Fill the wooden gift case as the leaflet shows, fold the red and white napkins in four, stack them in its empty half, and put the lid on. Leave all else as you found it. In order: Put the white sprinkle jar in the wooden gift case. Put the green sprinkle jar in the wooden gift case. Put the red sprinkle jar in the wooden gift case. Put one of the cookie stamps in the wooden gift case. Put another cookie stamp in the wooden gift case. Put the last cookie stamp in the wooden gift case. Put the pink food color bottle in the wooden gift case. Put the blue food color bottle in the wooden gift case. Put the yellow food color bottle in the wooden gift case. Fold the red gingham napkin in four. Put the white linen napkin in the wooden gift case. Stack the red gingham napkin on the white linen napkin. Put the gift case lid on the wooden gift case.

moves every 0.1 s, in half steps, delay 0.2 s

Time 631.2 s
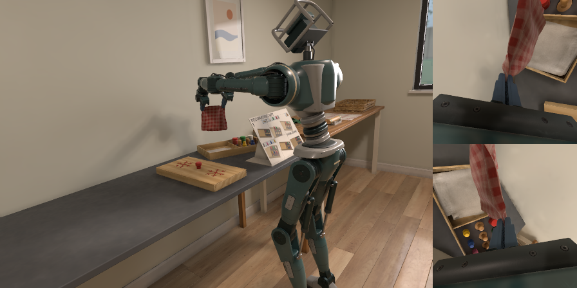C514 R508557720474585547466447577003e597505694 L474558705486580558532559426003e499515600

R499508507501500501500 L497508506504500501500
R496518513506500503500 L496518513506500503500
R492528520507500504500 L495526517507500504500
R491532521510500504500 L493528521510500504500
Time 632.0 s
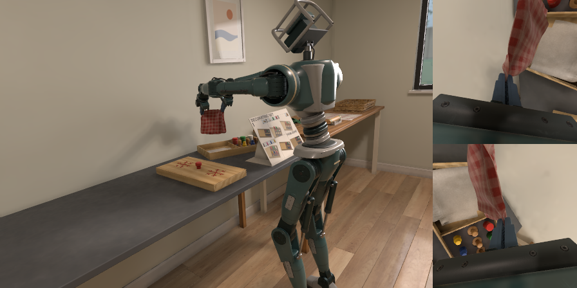C514 R506566726471579554468439573003e596511694 L473566711483574565530567432003e500521602

R492534523510500504500 L491532521511500505500
R492532523510500504500 L491532521511500505500
R492534523510500504500 L493532521513500504500
R492532526509500505500 L493532521513500504500
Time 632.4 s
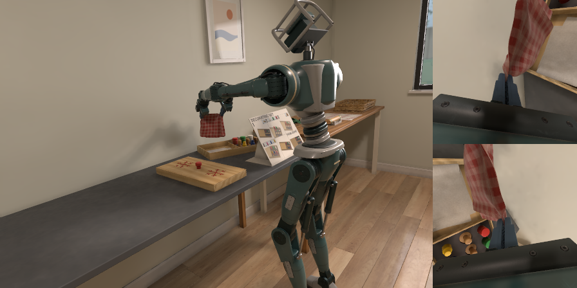C514 R504573731469575559470434568003e594516693 L471573715481568571527573438003e502527604

R492536523509500505500 L493532519510500504500
R492534520509500505500 L493534516509500505500
R493538516 L495536514507500504500
R496540513504500501500 L496538510506500503500
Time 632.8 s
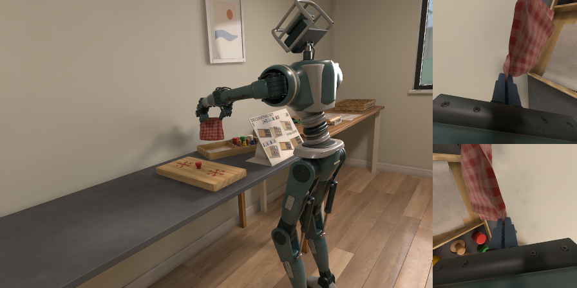C514 R502580736466570563472428564003e592521691 L470579719479561576524579443003e506533607

R499542504499500499500 L500540500
R503542491493500496500 L503542491499500499500
R508536483490500496500 L507538481494500497500
R512534476489500495500 L512534476493500496500
